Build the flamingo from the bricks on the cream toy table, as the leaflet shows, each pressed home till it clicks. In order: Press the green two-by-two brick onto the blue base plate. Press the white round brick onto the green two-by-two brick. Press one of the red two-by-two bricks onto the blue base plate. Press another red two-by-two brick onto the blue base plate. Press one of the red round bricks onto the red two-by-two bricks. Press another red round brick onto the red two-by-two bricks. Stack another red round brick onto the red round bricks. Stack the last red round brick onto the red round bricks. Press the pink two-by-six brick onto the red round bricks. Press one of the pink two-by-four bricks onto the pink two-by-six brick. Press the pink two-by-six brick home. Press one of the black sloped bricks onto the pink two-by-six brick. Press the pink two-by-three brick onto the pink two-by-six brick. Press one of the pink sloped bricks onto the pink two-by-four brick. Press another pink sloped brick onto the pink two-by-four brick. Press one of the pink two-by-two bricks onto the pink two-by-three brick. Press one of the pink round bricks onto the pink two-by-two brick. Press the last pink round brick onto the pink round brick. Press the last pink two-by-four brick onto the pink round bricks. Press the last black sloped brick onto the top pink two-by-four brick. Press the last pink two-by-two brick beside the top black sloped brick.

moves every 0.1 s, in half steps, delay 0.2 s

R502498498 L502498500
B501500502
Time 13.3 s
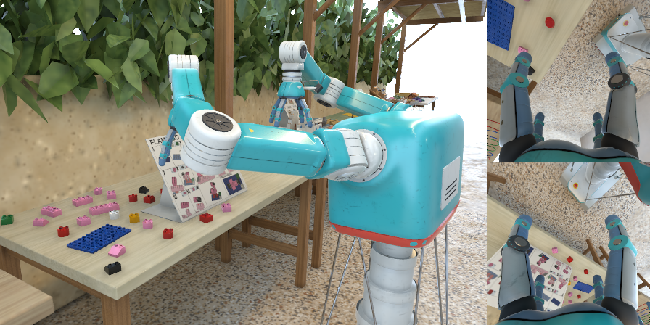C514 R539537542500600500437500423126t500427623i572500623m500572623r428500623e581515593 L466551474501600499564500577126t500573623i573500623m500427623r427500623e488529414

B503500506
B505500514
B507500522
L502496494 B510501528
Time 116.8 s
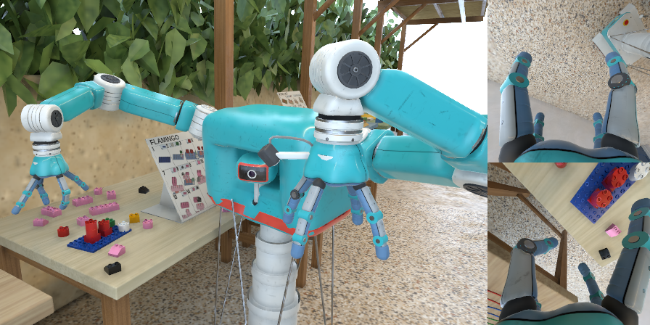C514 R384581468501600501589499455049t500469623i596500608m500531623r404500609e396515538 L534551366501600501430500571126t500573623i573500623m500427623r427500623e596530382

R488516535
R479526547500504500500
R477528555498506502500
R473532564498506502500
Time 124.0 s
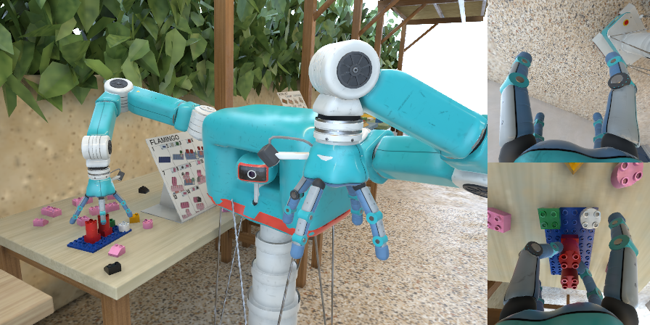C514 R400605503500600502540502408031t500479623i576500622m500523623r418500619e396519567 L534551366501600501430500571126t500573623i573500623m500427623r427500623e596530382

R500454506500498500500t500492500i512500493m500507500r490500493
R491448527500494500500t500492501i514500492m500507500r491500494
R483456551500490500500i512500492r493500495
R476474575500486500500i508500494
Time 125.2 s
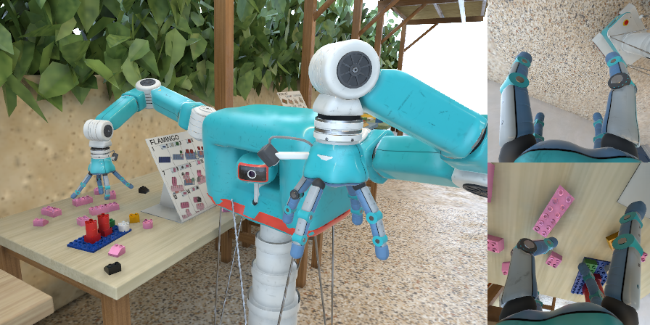C514 R386599541500600501560501420048t500469623i593500612m500531623r407500612e413519601 L534551366501600501430500571126t500573623i573500623m500427623r427500623e596530382

R484532545500490500500r496500496
R493520524
hold
hold
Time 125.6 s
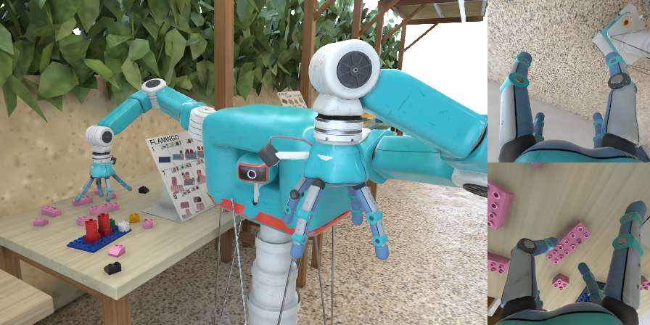C514 R381606553500600501567501426048t500469623i593500611m500531623r408500613e417519607 L534551366501600501430500571126t500573623i573500623m500427623r427500623e596530382

hold
hold
hold
hold
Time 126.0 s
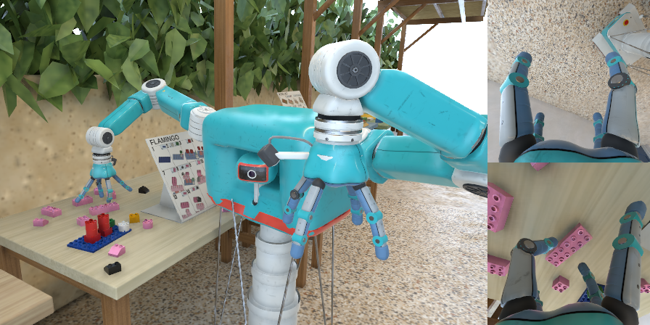C514 R381607554500600501567501426048t500469623i593500611m500531623r408500612e418519607 L534551366501600501430500571126t500573623i573500623m500427623r427500623e596530382

R500498498
hold
hold
hold
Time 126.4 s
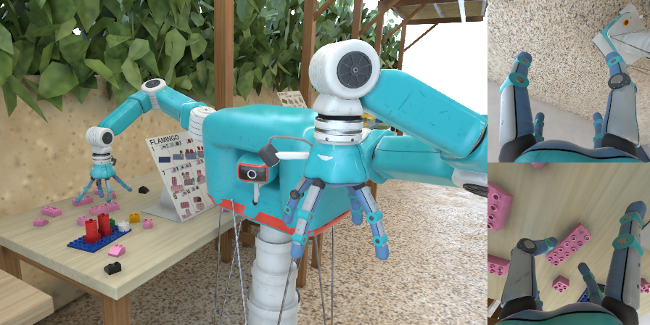C514 R381607553500600501567501426048t500469623i593500611m500531623r408500612e417519607 L534551366501600501430500571126t500573623i573500623m500427623r427500623e596530382

R504510504
R506522504t500503500m500497500
R504530502498498500500t500503499i503500497m500496499
R502530502t500503500m500498500
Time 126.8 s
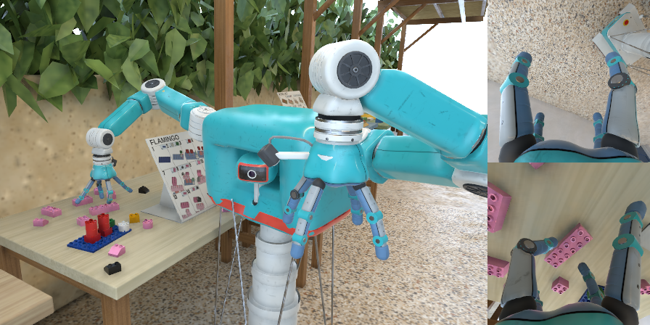C514 R382609554500600501567501426048t500469623i593500611m500531623r408500612e417519606 L534551366501600501430500571126t500573623i573500623m500427623r427500623e596530382

R500524502t500504500m500496500
R500514500m500497501
R500506502t500504500m500496500
Rt500504500m500496500
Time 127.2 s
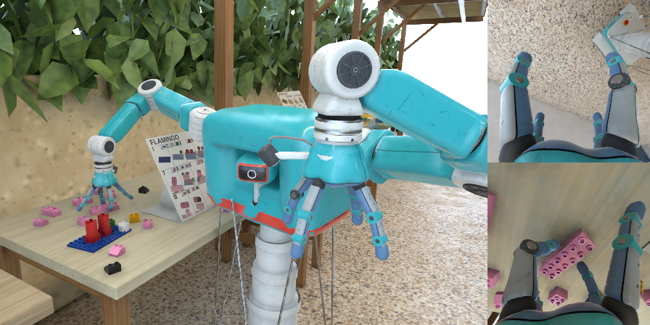C514 R382615554500600500568500426040t500474623i592500612m500527623r408500612e415520605 L534551366501600501430500571126t500573623i573500623m500427623r427500623e596530382

Rt500504500m500495500
Rt500504500
Rt500504500m500496500
R500494500t500501500m500498500
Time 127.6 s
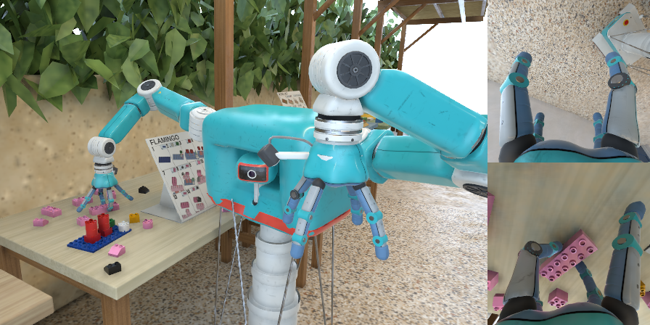C514 R382615554500600500568500426031t500478623i592500612m500522623r408500612e415520604 L534551366501600501430500571126t500573623i573500623m500427623r427500623e596530382

R500474498t500504498i503500497m500493497r497500497
R501452490500498498500t500508496i501500500m500487494r499500499
R508440469500492498500t500510495i497500502m500485493r502500502
R515438447500486500500i495500503r504500503
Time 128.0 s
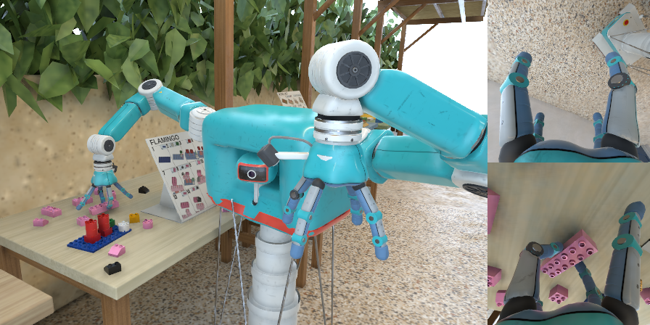C514 R382612553500600500568500426028t500480623i592500612m500521623r408500612e415520605 L534551366501600501430500571126t500573623i573500623m500427623r427500623e596530382

R520446425500480500500i495500504m500485494r504500503
R525456410500478500500i494500504r504500503
R527466402500478500500i494500504r503500502e455490438
R528470398500478500500
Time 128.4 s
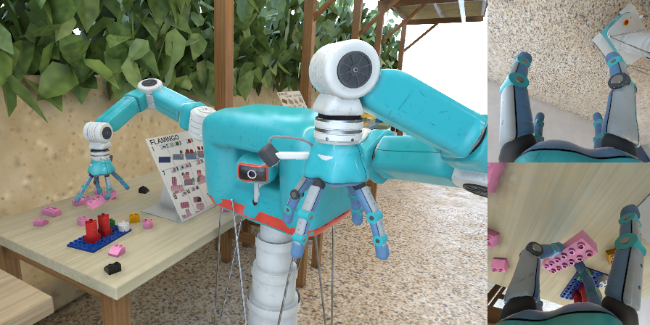C514 R385600540500600500576500435027t500481622i588500615m500521623r412500616e414519603 L534551366501600501430500571126t500573623i573500623m500427623r427500623e596530382

R526472396500478500500i495500503
R528480398500478500500r502500501
R527484402500478500500
R525488410500480500500i498500501r503500502
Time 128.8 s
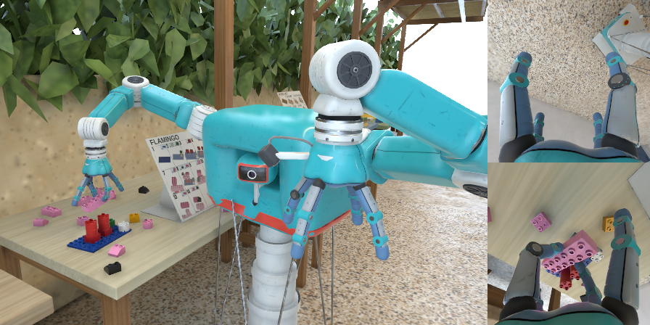C514 R392594518500600501586500449027t500480622i582500619m500520623r415500618e404516588 L534551366501600501430500571126t500573623i573500623m500427623r427500623e596530382

R522500425498484500500
R517512443498488500500
R508510471500492500500
Ri499500500r499500499
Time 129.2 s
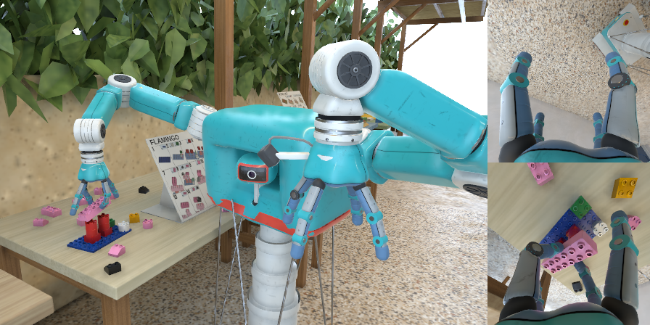C514 R397594499500600501592500461027t500480622i579500621m500520623r418500619e397515569 L534551365501600501430500571126t500573623i573500623m500427623r427500623e596530382

R502496502498500500500
hold
R500498502496500500500t500512495i499500500m500482491r501500501
R500500504486500505500t500520489i500500499m500471482r502500501
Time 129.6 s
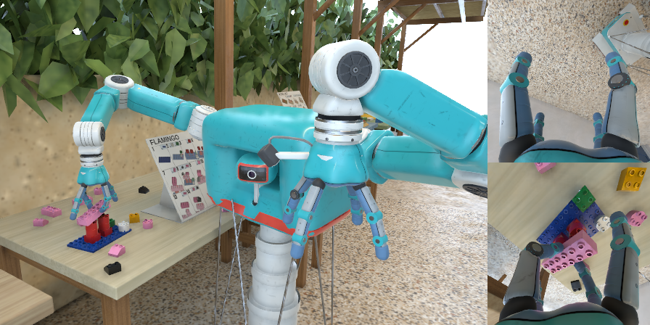C514 R398595497500600500593500463027t500480622i578500621m500520623r418500619e396516565 L534551366501600501430500571126t500573623i573500623m500427623r427500623e596530382

R502500508475500511500t500524485i499500500m500466476r501500500
R503500510467500514500t500524485m500466476r499500499
R502502508469498512500t500524485i499500501m500466476r501500500
R500506504480498507500r504500502
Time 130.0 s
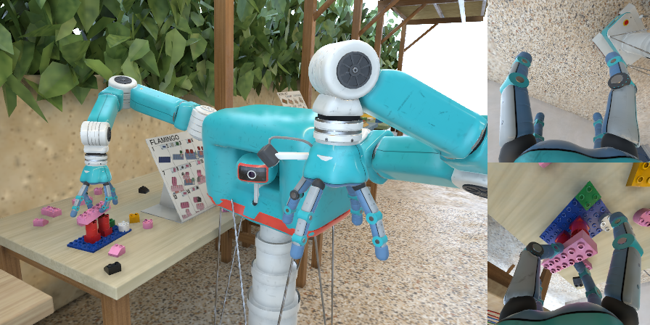C514 R398595498495599487593500463025t500481622i577500621m500520622r419500620e397516571 L534551366501600501430500571126t500573623i573500623m500427623r427500623e596530382

R500512502i499500501
R500510500
R502508500r503500501
hold
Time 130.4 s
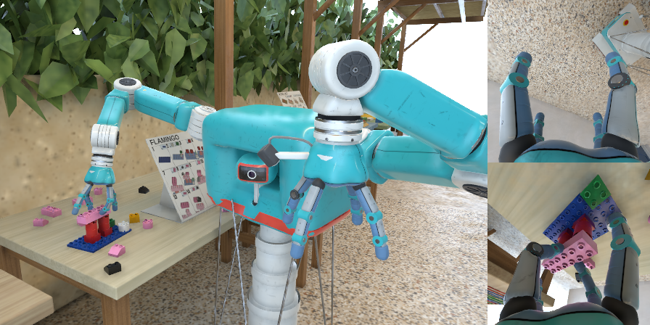C514 R398597498491596475593499464025t500481622i576500622m500520622r422500621e399518579 L534551366501600501430500571126t500573623i573500623m500427623r427500623e596530382

hold
hold
R500502502
R502508502
R502514502
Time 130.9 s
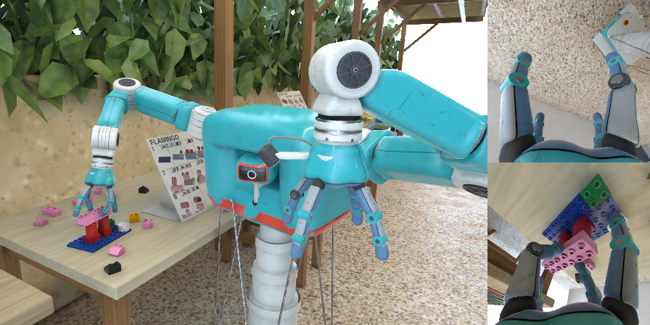C514 R398598498491596475593499464025t500481622i576500622m500520622r425500622e399518578 L534551366501600501430500571126t500573623i573500623m500427623r427500623e596530382

R502516504
R502516504
R502518504
hold
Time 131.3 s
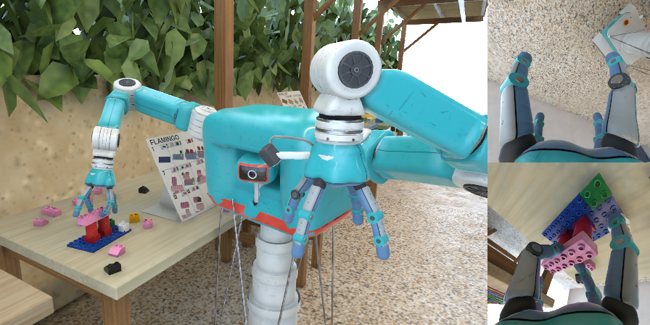C514 R398599498490596474593500464025t500481622i576500622m500519622r425500622e399519578 L534551366501600501430500571126t500573623i573500623m500427623r427500623e596530382

R502518504
hold
R500520504
hold
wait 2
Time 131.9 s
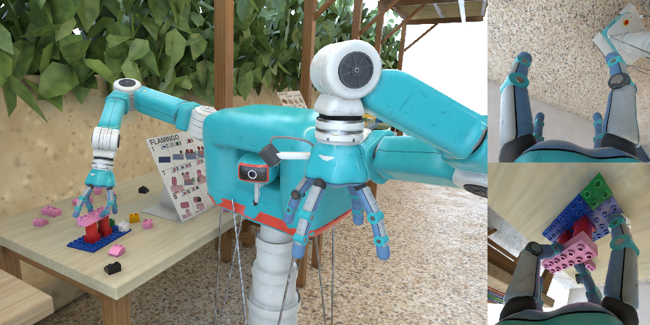C514 R398599498490596474593500464025t500481622i576500622m500519621r425500622e399519578 L534551366501600501430500571126t500573623i573500623m500427623r427500623e596530382

hold
R502518504
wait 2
R502518504
R500520504
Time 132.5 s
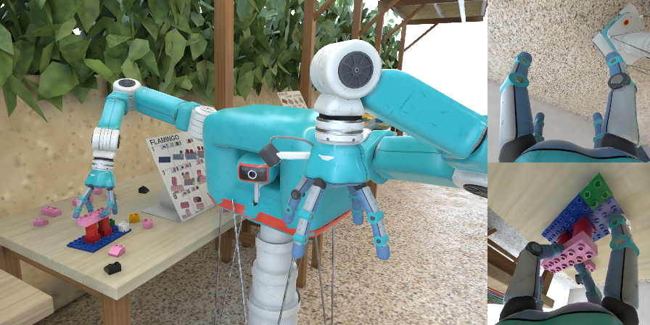C514 R398599498490596474593500464025t500481622i576500622m500519621r425500622e399519578 L534551366501600501430500571126t500573623i573500623m500427623r427500623e596530382

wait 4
R500500502502500498500t500513494m500481491
R500502504t500500501m500499500
R500502504t500499500m500501500
R500498504t500497500m500501500
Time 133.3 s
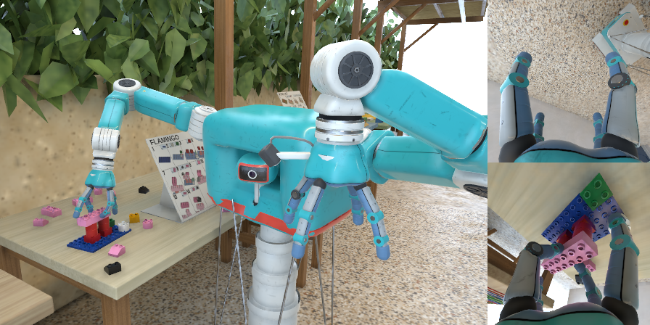C514 R398599498491596474593499464025t500481622i576500622m500520622r425500622e399519578 L534551366501600501430500571126t500573623i573500623m500427623r427500623e596530382

R500494502t500497499m500502499
R500488500t500501499m500498499
R500470500t500494500i506500497m500506500r494500497
R496454504502504500500t500493501i512500493m500507501r487500493
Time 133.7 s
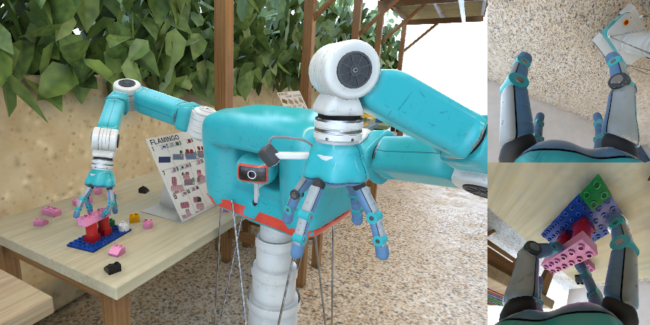C514 R398599498491596475593499464031t500478622i576500622m500523622r425500622e399519579 L534551366501600501430500571126t500573623i573500623m500427623r427500623e596530382

R485454515504518498500t500492501i513500492m500507501r486500492
R469462526504532498500i513500492m500505501r487500491
R454476539506540496500i510500493r491500493
R442490547506546496500i507500495r494500495
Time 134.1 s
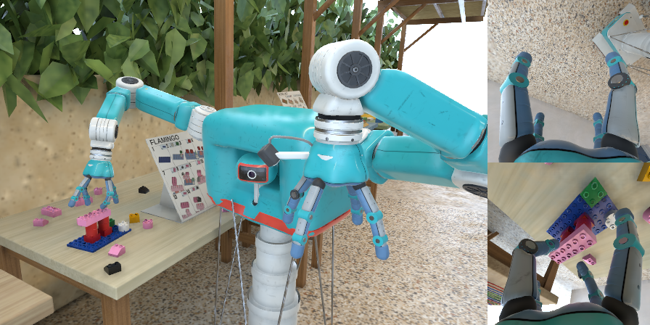C514 R396591499490597477591499459043t500472622i585500617m500528622r414500616e401517581 L534551366501600501430500571126t500573623i573500623m500427623r427500623e596530382

R435500552506550496500r496500497
R433508554508550494500
R431512556508552492500i501500499
R431514554506554492500
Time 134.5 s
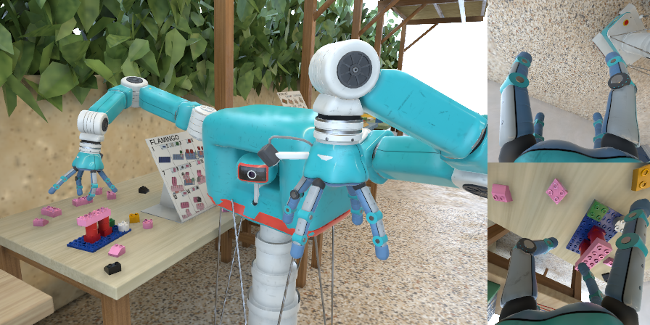C514 R383589509486598485572499430048t500469623i595500609m500531623r405500609e403517586 L534551366501600501430500571126t500573623i573500623m500427623r427500623e596530382

R431518556504554494500e498504498
R431518556504554494500e496504494
R431518554502554492500e493504490
R431520554502554492500
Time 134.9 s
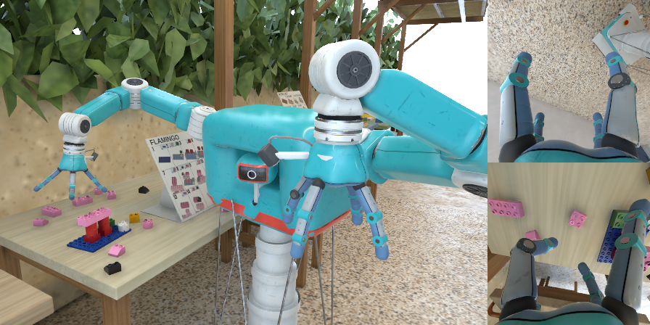C514 R368593521489599494538499408048t500469623i595500610m500531623r404500609e403518587 L534551366501600501430500571126t500573623i573500623m500427623r427500623e596530382

R433518552502552492500
R437522554500552492500
R441524549500548492500
R442524545500544492500
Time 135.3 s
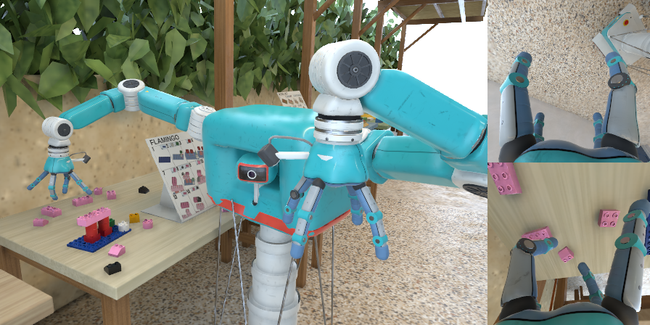C514 R352597533494600500498500400048t500469623i595500610m500531623r404500609e401520584 L534551366501600501430500571126t500573623i573500623m500427623r427500623e596530382

R454528537498540494500
R465528528498534496500
R481516517498520498500
R494504506
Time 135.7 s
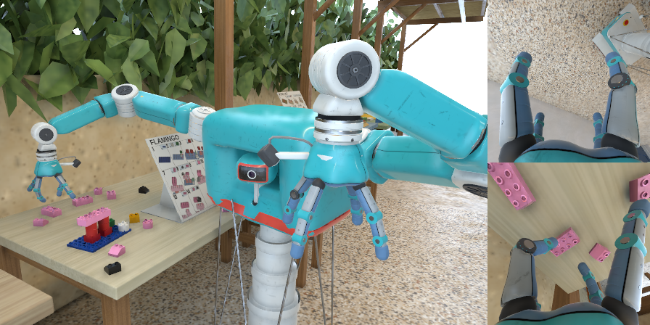C514 R340604542501600500464500407048t500469623i595500610m500531623r404500609e398525579 L534551365501600501430500571126t500573623i573500623m500427623r427500623e596530382

hold
hold
R506510496502498502500
R510522491504498504500t500503500m500497500
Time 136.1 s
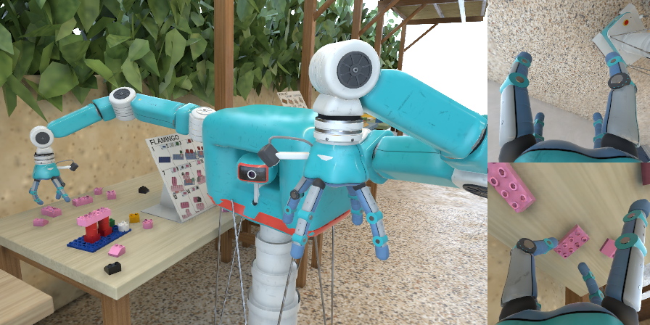C514 R338606544502600499456499410048t500469623i595500610m500531623r404500609e397527578 L534551366501600501430500571126t500573623i573500623m500427623r427500623e596530382

R506530494t500502500i501500499m500495499
R502530500m500497500
R500524502t500504500m500496500
R502516500m500496501
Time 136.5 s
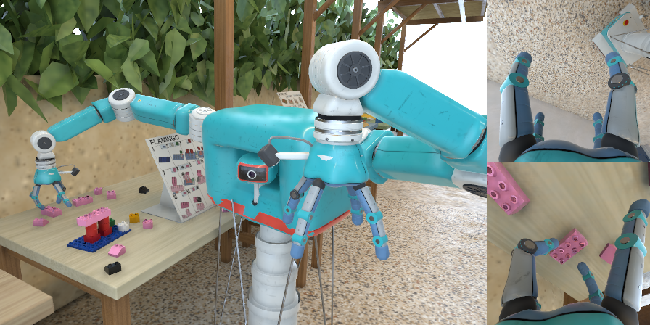C514 R339611543500600501457500410044t500471623i595500610m500529623r404500609e396528577 L534551366501600501430500571126t500573623i573500623m500427623r427500623e596530382

R502508500t500504500m500496500
Rt500504501m500495500
Rt500504501m500495500
Rt500504500m500495500
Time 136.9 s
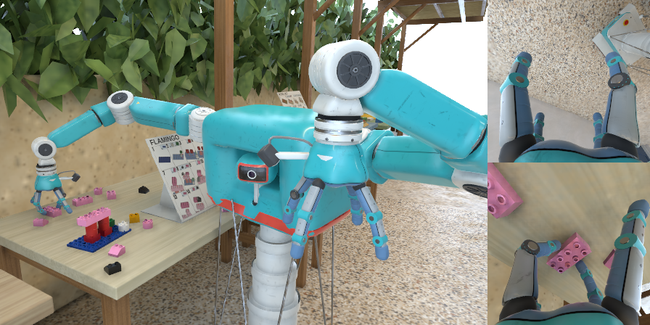C514 R339615543500600500456500410036t500475623i594500610m500524623r404500609e395530576 L534551366501600501430500571126t500573623i573500623m500427623r427500623e596530382

Rt500506500m500495500
Rt500504498m500495498
R500492502t500507497i499500500m500490495r502500502
R500474502t500510495i497500503m500484492r505500504e504484502
R504454500t500510495i495500504r507500505
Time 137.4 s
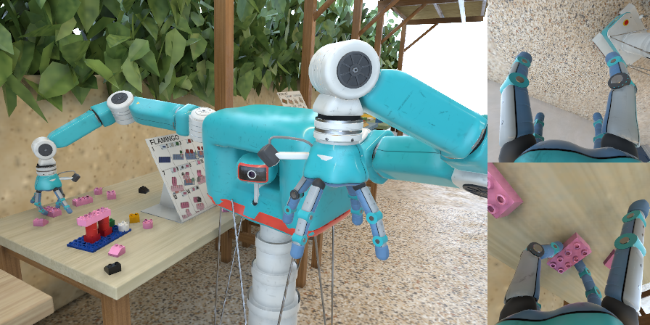C514 R339615543500600500456500410028t500479624i594500610m500521624r404500609e396530576 L534551366501600501430500571126t500573623i573500623m500427623r427500623e596530382

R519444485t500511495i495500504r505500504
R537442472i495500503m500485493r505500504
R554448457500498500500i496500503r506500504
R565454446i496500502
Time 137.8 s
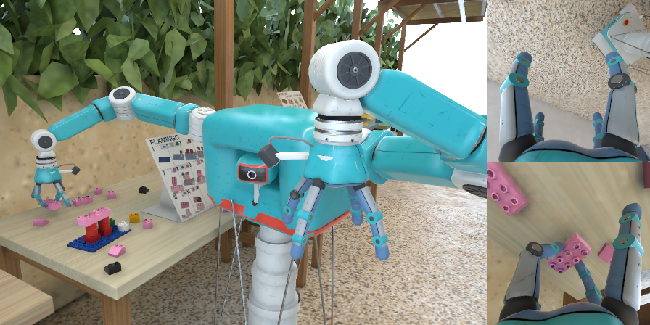C514 R340607542500600500456500410027t500480623i589500614m500520623r410500614e397526578 L534551366501600501430500571126t500573623i573500623m500427623r427500623e596530382

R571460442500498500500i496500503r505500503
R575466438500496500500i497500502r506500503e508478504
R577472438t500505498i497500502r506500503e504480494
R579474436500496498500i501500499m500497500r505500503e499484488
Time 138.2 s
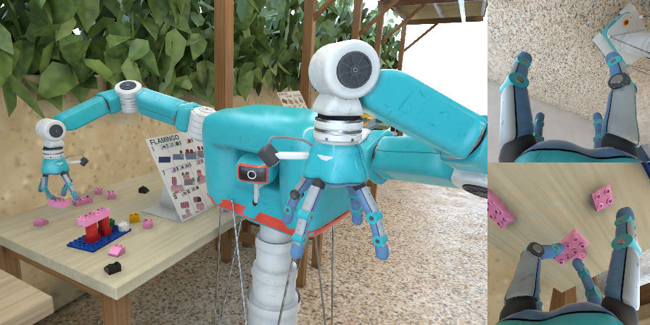C514 R354597531499600500458500409012t500486620i584500618m500512620r416500618e400520582 L534551366501600501430500571126t500573623i573500623m500427623r427500623e596530381

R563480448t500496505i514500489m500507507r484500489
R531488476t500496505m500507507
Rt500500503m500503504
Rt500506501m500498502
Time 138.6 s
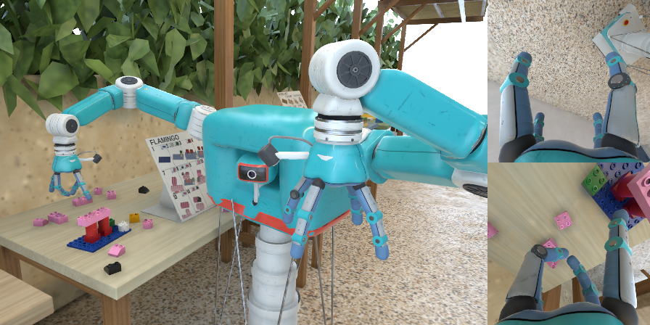C514 R370592518499600501460500408004t500490620i583500619m500507619r418500619e400517580 L534551365501600501430500571126t500573623i573500623m500427623r427500623e596530382

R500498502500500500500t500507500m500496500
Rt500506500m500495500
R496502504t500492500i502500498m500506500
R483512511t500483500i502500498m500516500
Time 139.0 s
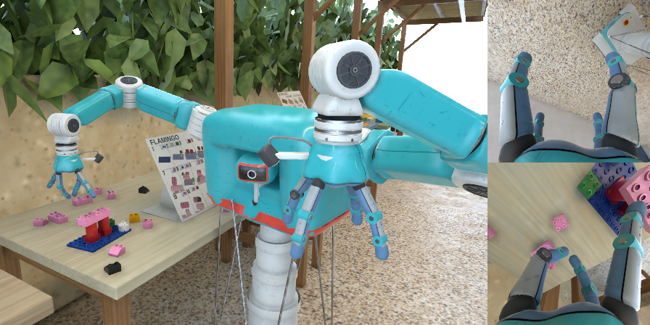C514 R370592517500600501460500408004t500492623i593500611m500509624r404500609e400516580 L534551366501600501430500571126t500573623i573500623m500427623r427500623e596530382

R469522520500502500500t500477500m500523500
R459530526500504500500t500483500i502500498
R454534531498504500500
R450536533i502500498
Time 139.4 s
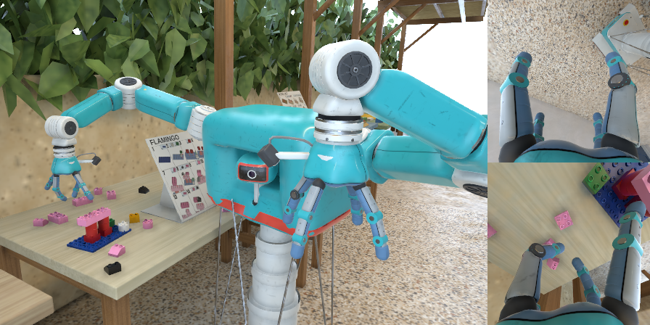C514 R367595519500600501459501409029t500478624i593500612m500520623r404500609e400518580 L534551366501600501430500571126t500573623i573500623m500427623r427500623e596530382

R452534533500504500500i504500496
R457530528
R467522520
R483510511
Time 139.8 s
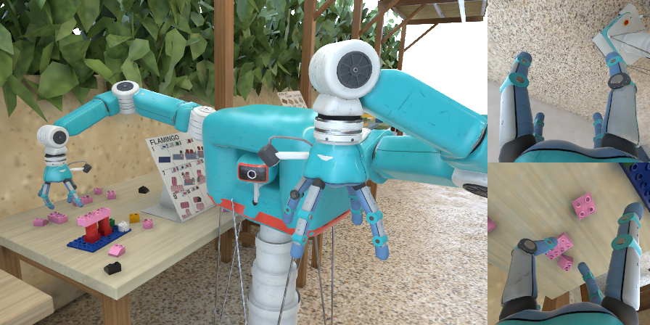C514 R356603526500600500457500410049t500469624i591500613m500531623r404500609e398522578 L534551366501600501430500571126t500573623i573500623m500427623r427500623e596530382

R496500504
hold
hold
R502510502498504502500t500502499m500498499
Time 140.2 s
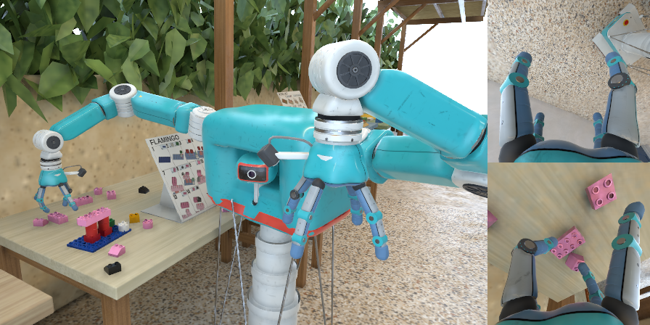C514 R351606529500600500457501410049t500469624i592500612m500531623r404500609e397524577 L534551366501600501430500571126t500573623i573500623m500427623r427500623e596530382

R504522504498506502500t500506498i504500497m500493498r501500501
R504530506500504500500t500504500i504500496m500496500r500500499
R502532502t500502500m500497500r501500500e495508490
R500526502t500505499i499500500m500492498r503500502e495504488
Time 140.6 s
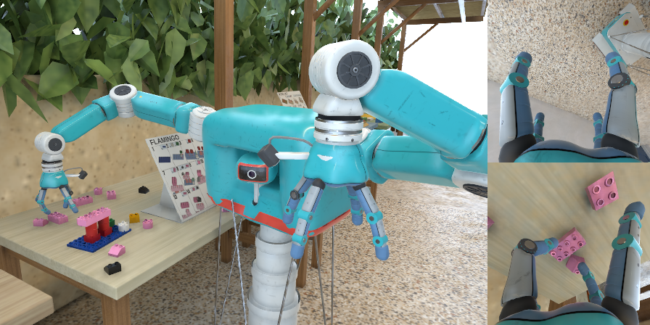C514 R352609529500600500454499411044t500471623i592500612m500529623r404500609e397524578 L534551366501600501430500571126t500573623i573500623m500427623r427500623e596530382

R500514500t500504500i502500499m500496500r498500499
R500506500m500497501
Rt500503501m500498501
Rt500504501m500497501
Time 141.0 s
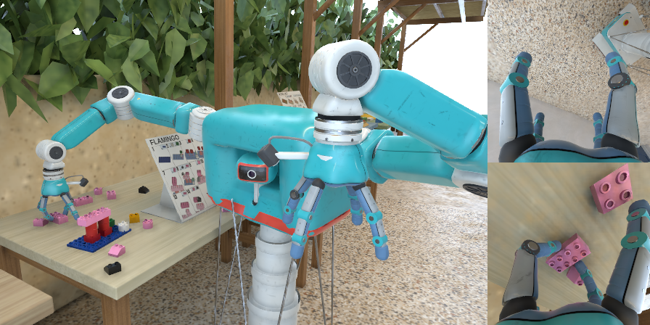C514 R352615529500600500454500411032t500477622i595500610m500522622r405500610e396526575 L534551366501600501430500571126t500573623i573500623m500427623r427500623e596530382

Rt500504500m500496500
R502494502t500502499m500497499
R502476502t500505497i497500502m500491496r502500502
R502454500t500509495i495500504m500486493r505500504
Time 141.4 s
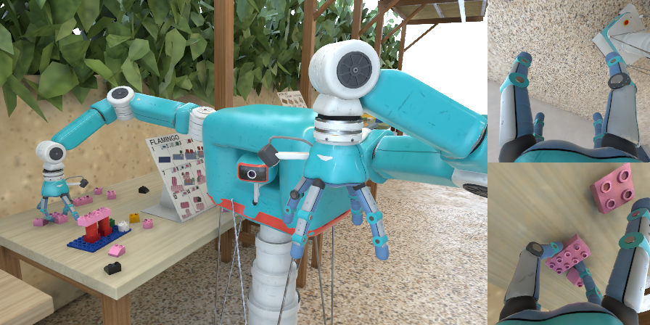C514 R352615529500600500454500411029t500479624i596500608m500522624r403500608e396526575 L534551366501600501430500571126t500573623i573500623m500427623r427500623e596530382

R510438495500496500500t500510495i495500504m500485493r507500505
R519430487500494500500t500510496i495500504r505500504
R535430474500494500500i495500504r505500504
R552434461500494500500i494500504r506500504
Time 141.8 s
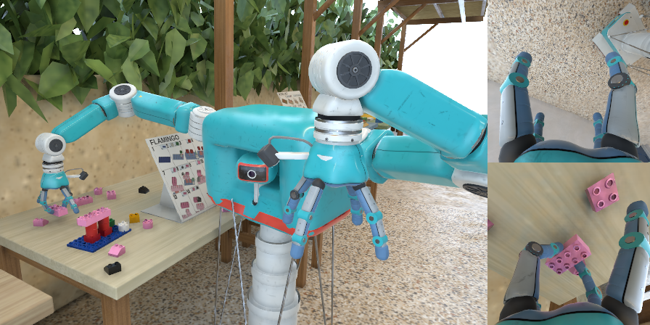C514 R353607529500600500455500411027t500480622i592500612m500520623r408500612e397523578 L534551366501600501430500571126t500573623i573500623m500427623r427500623e596530382

R565446452502494500500i494500504
R571458446502492500500i494500504r506500504
R577470444500492498500i494500503r506500503e499482482
R579476442500492498500i494500503r506500503e497482476
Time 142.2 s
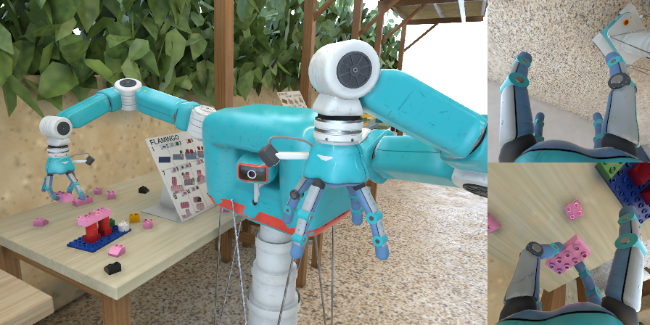C514 R363593521499600500459500409027t500480623i586500616m500520623r415500617e400518580 L534551366501600501430500571126t500573623i573500623m500427623r427500623e596530382

R579480442500492500500i494500503e494486472
R577486442500492500500i495500503r505500502e492488466
R573490446500494500500e492488462
R567494450498494498500e492492458
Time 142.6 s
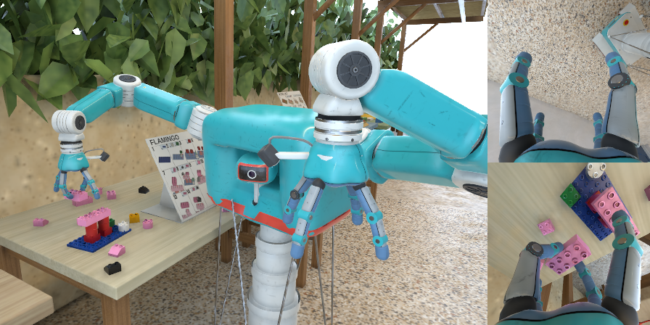C514 R380588508499600501465500406027t500480623i579500620m500520623r421500620e399515576 L534551366501600501430500571126t500573623i573500623m500427623r427500623e596530382

R556506459498494498500e492496462
R542514470500496500500
R523510485500498500500
hold
